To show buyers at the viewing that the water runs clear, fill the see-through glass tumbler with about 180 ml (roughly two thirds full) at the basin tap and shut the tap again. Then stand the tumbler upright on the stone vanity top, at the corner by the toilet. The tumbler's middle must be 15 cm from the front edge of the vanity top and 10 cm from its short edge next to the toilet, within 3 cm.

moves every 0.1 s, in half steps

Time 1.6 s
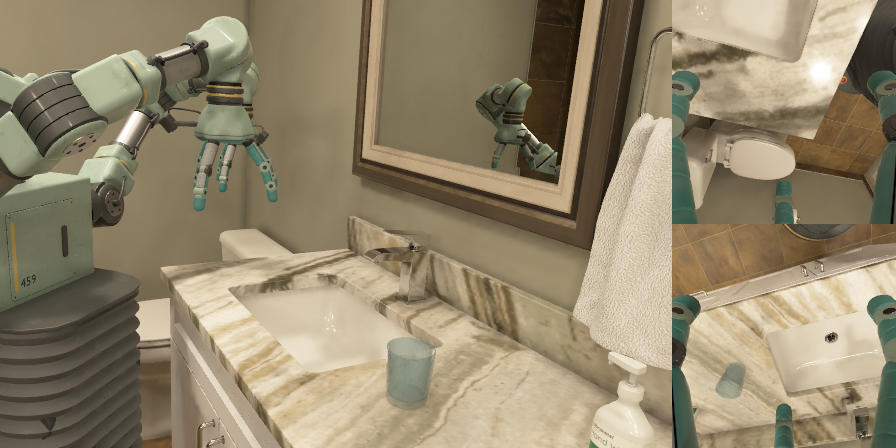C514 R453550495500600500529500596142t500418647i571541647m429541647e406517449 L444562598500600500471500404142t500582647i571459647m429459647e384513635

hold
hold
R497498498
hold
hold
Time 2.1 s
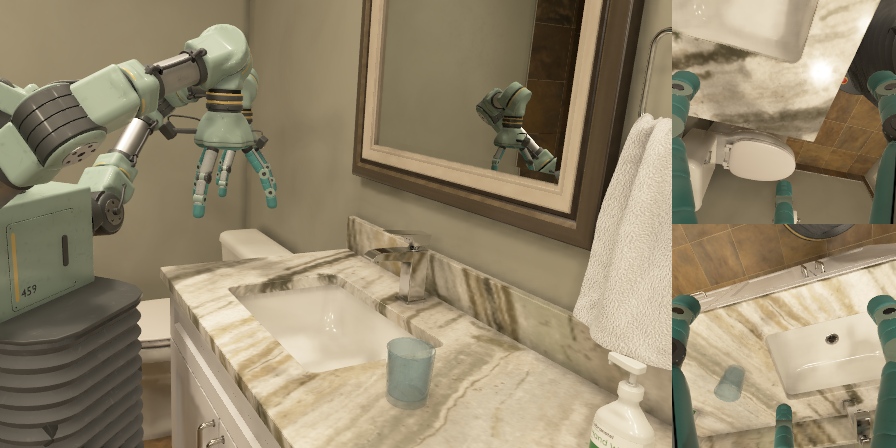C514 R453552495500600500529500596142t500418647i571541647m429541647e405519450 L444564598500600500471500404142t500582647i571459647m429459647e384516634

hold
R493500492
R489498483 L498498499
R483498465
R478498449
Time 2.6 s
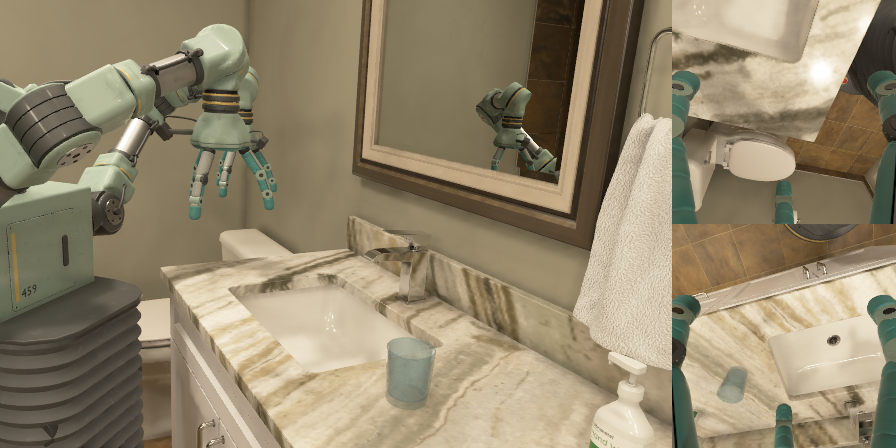C514 R451552492500600500529500596142t500418647i571541647m429541647e405520447 L444565598500600500471500404142t500582647i571459647m429459647e384516634

R471498429
R464498412
R460496402
R459496402
R463496413
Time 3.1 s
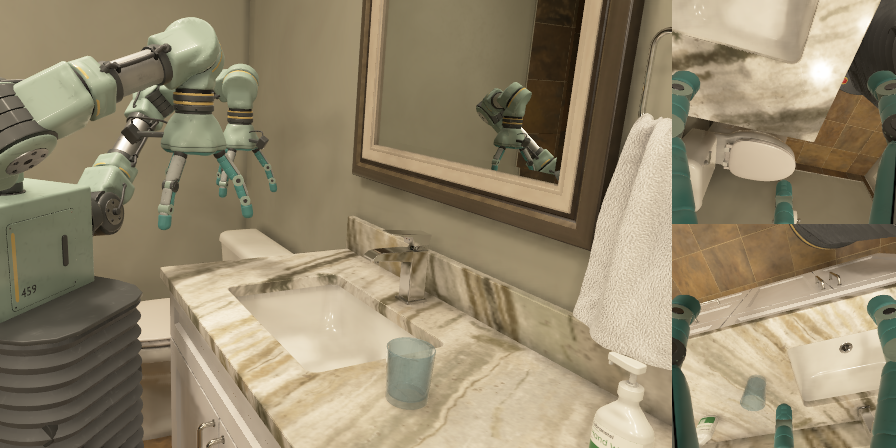C514 R444552473500600500529500596142t500418647i571541647m429541647e398520430 L444564598500600500471500404142t500582647i571459647m429459647e384516634

R469498428
R476498448
R483498465
R490498481
hold
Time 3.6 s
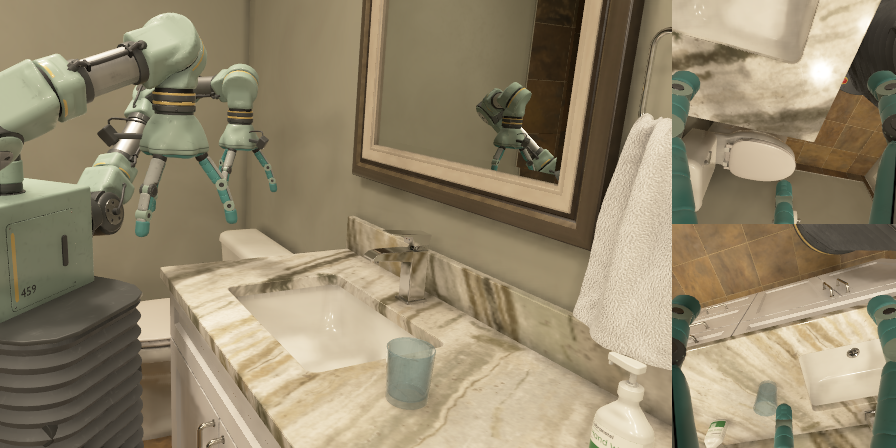C514 R441552464500600500529500596142t500418647i571541647m429541647e392520421 L444565598500600500471500404142t500582647i571459647m429459647e384516634

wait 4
R494496499
hold
hold
hold
R497498498
hold
hold
L498500499497500496500t500495500i496503500m504503500
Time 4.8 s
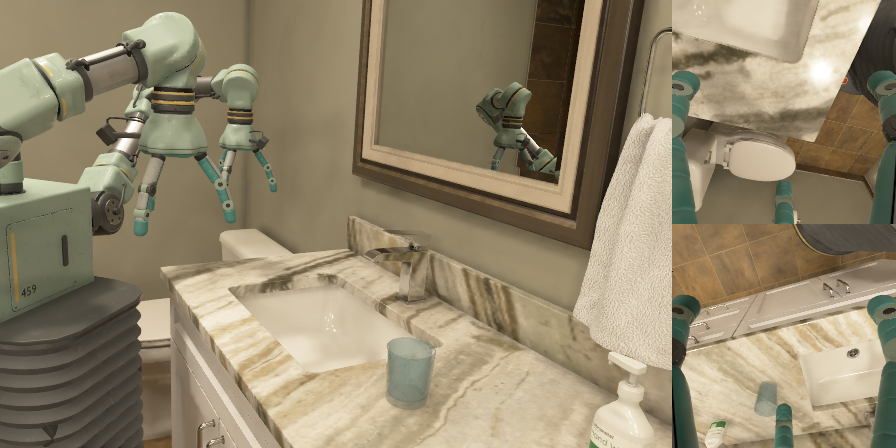C514 R440551464500600500529500596142t500418647i571541647m429541647e391520421 L444565598500600500471500404142t500582647i571459647m429459647e384516634

L498506499495500493500
L500514500489498487500t500495500i496502500m504502500
L503522502484496484500t500496500i496502500m504502500
L505530503479496477500i496502500m504502500
L507536504474496472500t500497500
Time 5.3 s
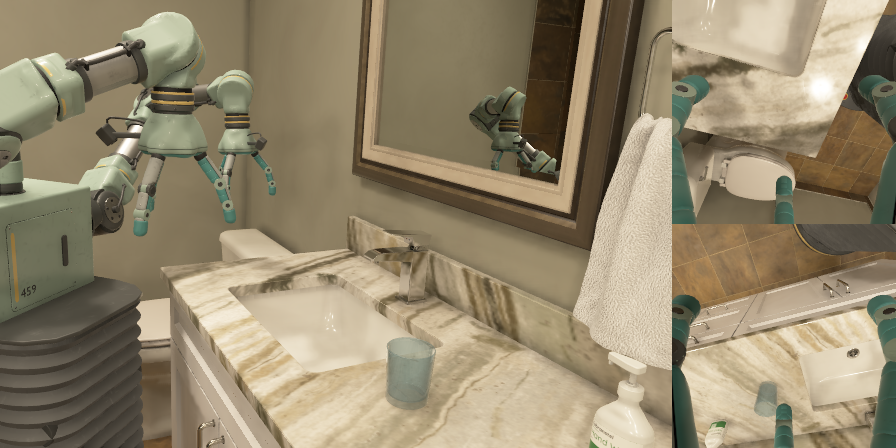C514 R440551464500600500529500596142t500418647i571541647m429541647e391520421 L445568598509599491472494404132t500574647i564463647m436463647e382524642

L507538504471496470500t500496501i494504502m506504502
L510540503469494469500t500499500i500500499m500500499
L509540500471494470500t500497501i494503501m506503501e485626556
L510540499472494468500t500502499i502498499m498498499e470606541
L512538495474496469500t500501499
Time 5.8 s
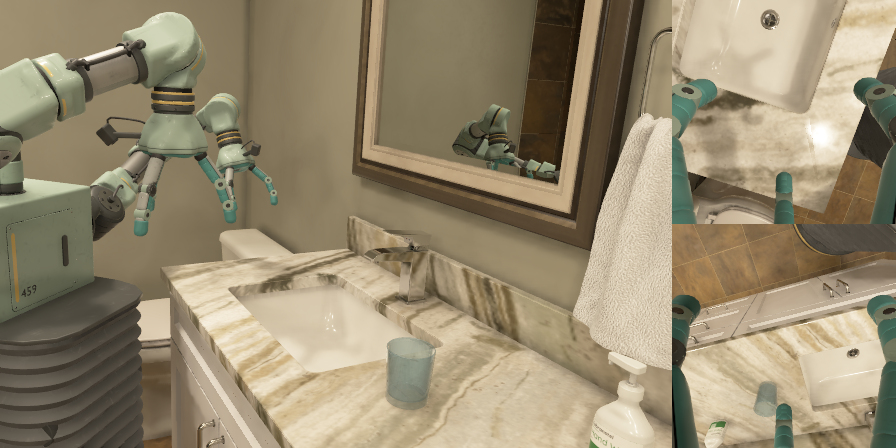C514 R440551464500600500529500596142t500418647i571541647m429541647e391520421 L448577599532590471473479406123t500571647i559466647m441466647e378551655

L515536490474496472500
L521530475477496476500
L531524457483494481500
L545512431489494487500i501500500m499500500
L556502412e645562487
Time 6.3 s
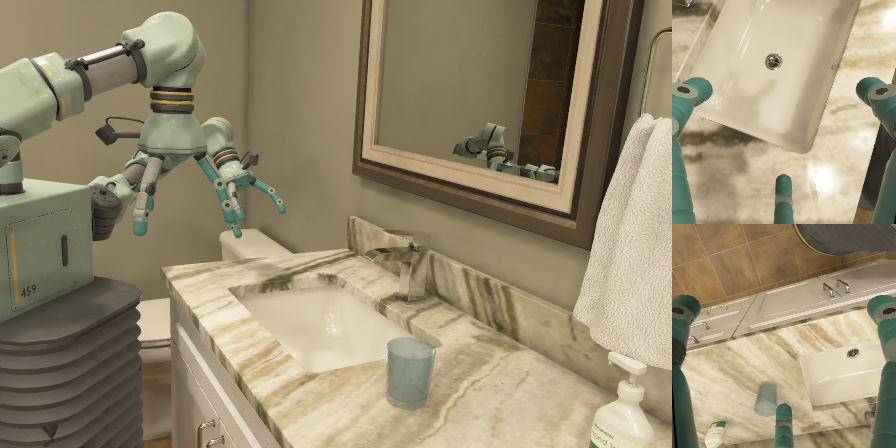C514 R440551464500600500529500596142t500418647i571541647m429541647e391520421 L455584592547578459472469409129t500573646i563463647m437463647e376562658

L561496403498494499500
Re503502502 L560494405498494499500e711608441
L559492407498492499500e695584421
Re503502502 L559488398500492500500e674548405
L561486390e658518393
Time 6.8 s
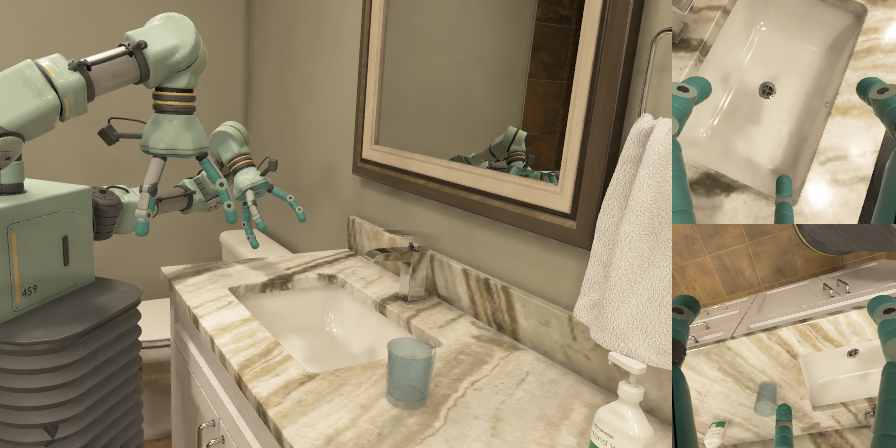C514 R440551464500600500529500596142t500418647i571541647m429541647e392520421 L468583572549577460476468408130t500573646i563464647m437463647e417580646

L567488384502494501500e639504390
L569488385503494499500
L568490387501492498500
L568490387501492498500
L568490387500494500500
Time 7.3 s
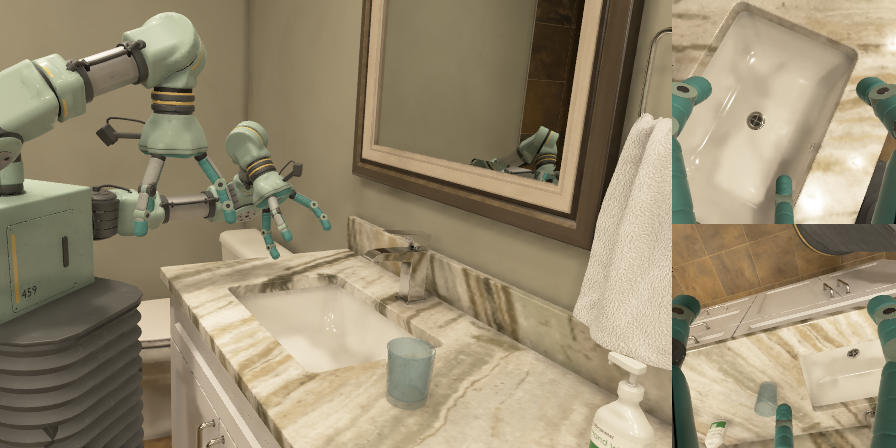C514 R440551463500600500529500596142t500418647i571541647m429541647e391520421 L483581547550578463481469407130t500573646i563464647m437463647e442578623

L568490387500494500500
L568490387500494500500
L568490387501494498500e547464395
L567490388501494498500e538458398
L566492390501494498500e530456400
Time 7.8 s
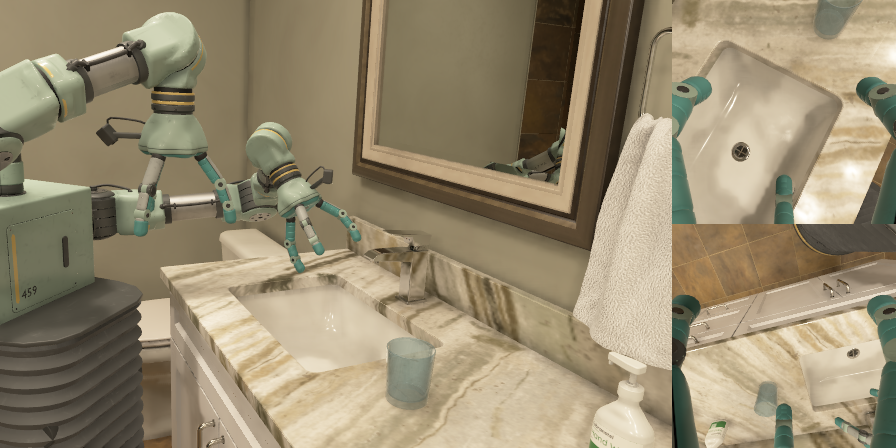C514 R440551463500600500529500596142t500418647i571541647m429541647e391520421 L498580523551579466485470406130t500573646i563464647m437463647e454571600

L566494393e527462394
L568498394e522476395
L566500397498498499500e516474392
L565504399e511482394
L564506401
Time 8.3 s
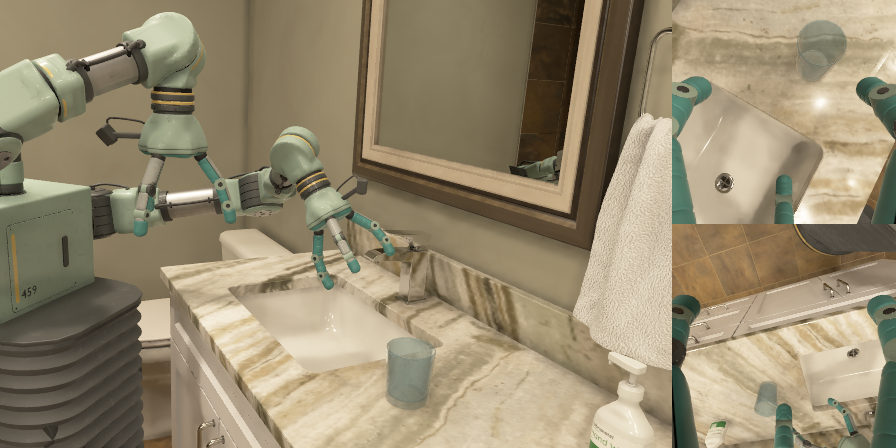C514 R440551463500600500529500596142t500418647i571541647m429541647e391520421 L513580500552579468488470405130t500573646i563464647m437463647e458564577

L564508401
L563508402
L560508408
L555506418
L544504433
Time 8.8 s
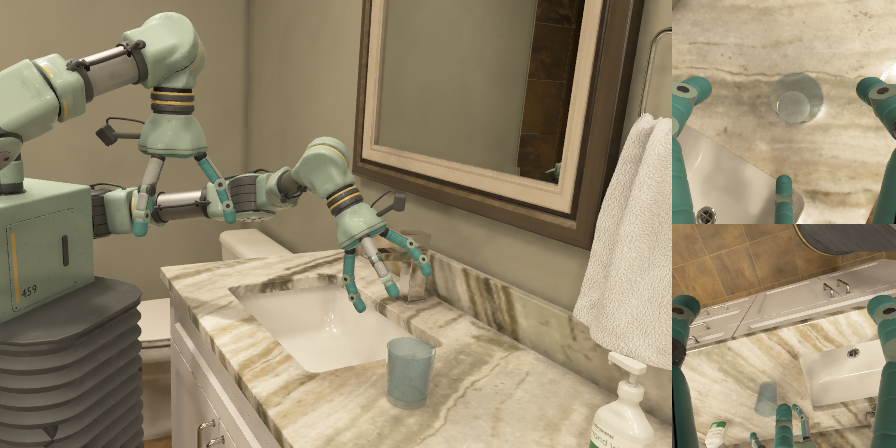C514 R440551463500600500529500596142t500418647i571541647m429541647e392520421 L527582479552579468488470405130t500573646i563464647m437463647e456561550

L531504453
L517502473
hold
L500498500
hold
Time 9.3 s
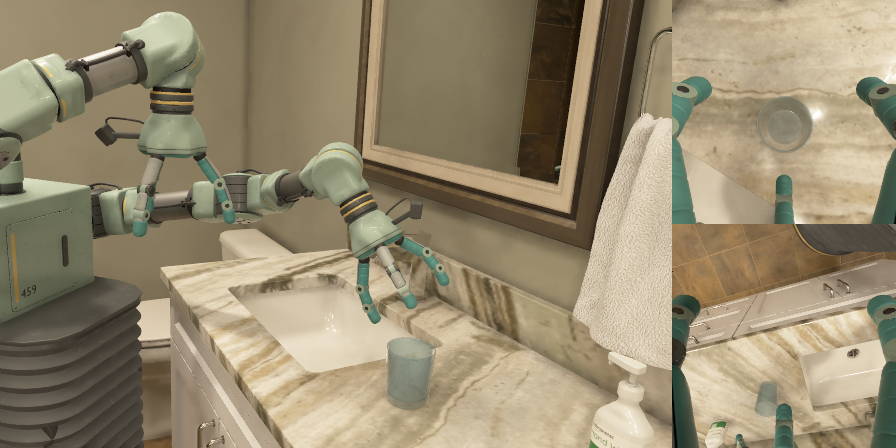C514 R440551463500600500529500596142t500418647i571541647m429541647e391520421 L531583472552579468487470406130t500573646i563464647m437463647e452559538

hold
hold
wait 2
L493496505
hold
hold
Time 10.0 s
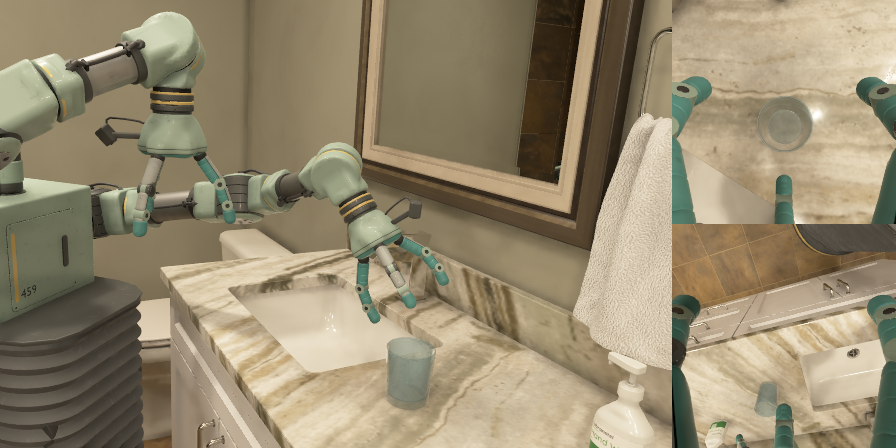C514 R440551463500600500529500596142t500418647i571541647m429541647e391520421 L531583472552579467487469406130t500573646i563464647m437463647e453559539

hold
Lt500499500
L497506501t500490500i492504500m508504500
L497518501t500487500i490506500m510506500
L498538499i490506500m510506500
L501556498t500494500i490506500m510506500
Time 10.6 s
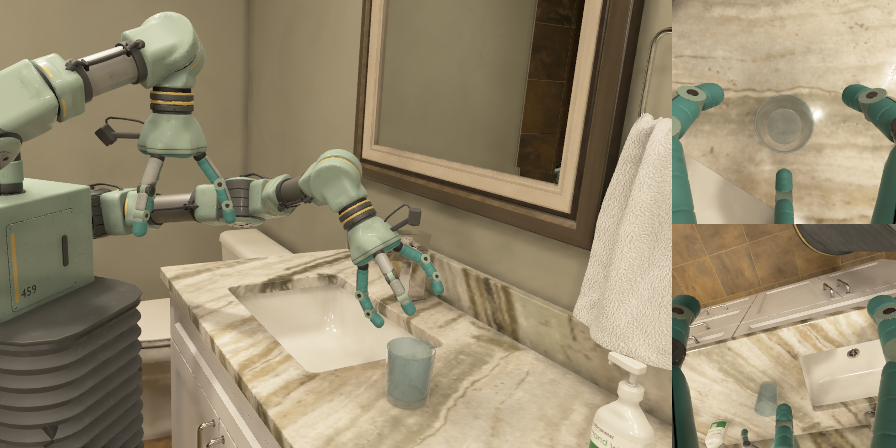C514 R440551463500600500529500596142t500418647i571541647m429541647e391520421 L531587472552579468487469406107t500561646i554469647m446469647e453561540

L501572498t500497500i490506500m510506500
L501582498t500497500i490506500m510506500
L500582500t500495500i490506500m510506500
L497578501t500492500i491505500m509505500
L499564502t500491500i496502500m504502500
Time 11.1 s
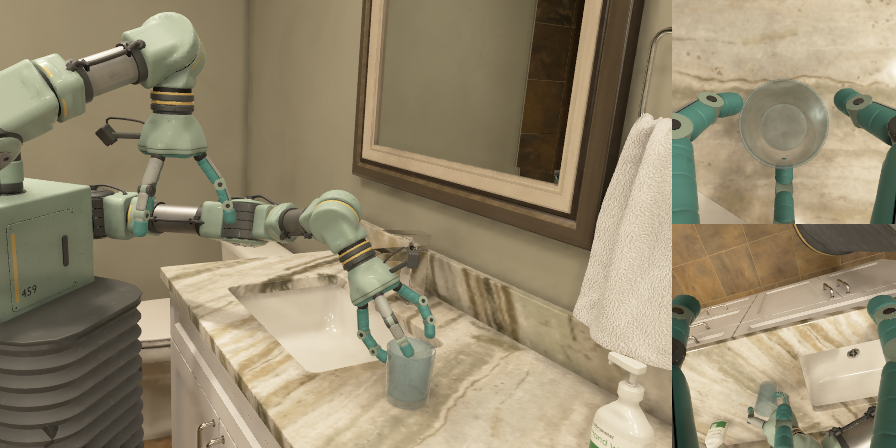C514 R440551463500600500529500596142t500418647i571541647m429541647e391520421 L532604471552579468487470406080t500553646i540477647m460477647e456572542

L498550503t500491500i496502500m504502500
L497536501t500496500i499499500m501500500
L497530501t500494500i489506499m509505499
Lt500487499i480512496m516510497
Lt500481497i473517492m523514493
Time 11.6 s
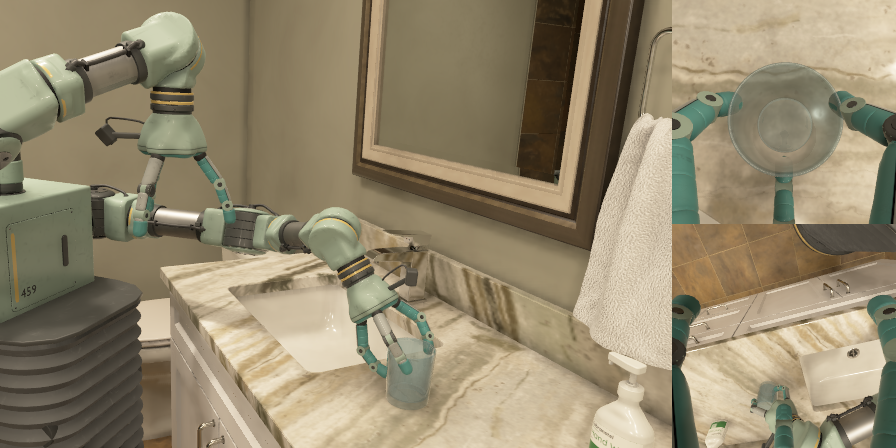C514 R440551463500600500529500596142t500418647i571541647m429541647e392520421 L532610471552579468487469406078t500550647i541477647m463479646e456577544

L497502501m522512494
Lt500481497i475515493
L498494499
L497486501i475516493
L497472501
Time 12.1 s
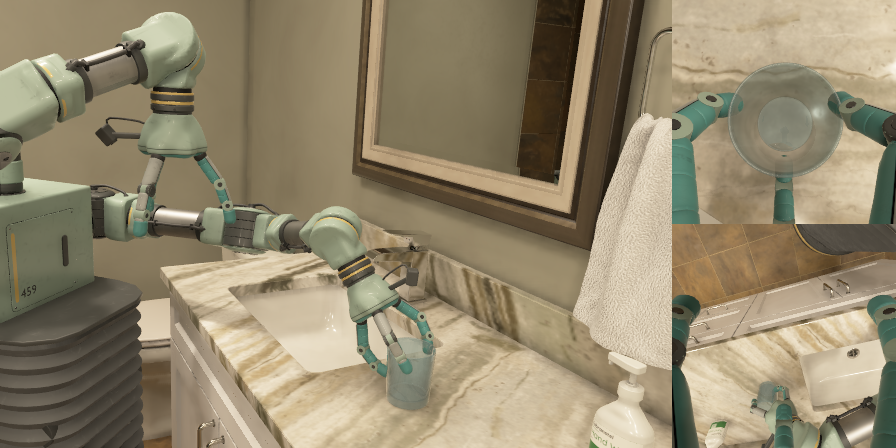C514 R440551463500600500529500596142t500418647i571541647m429541647e392520421 L532610471552579468488470406076t500549646i540476647m464479646e456577543

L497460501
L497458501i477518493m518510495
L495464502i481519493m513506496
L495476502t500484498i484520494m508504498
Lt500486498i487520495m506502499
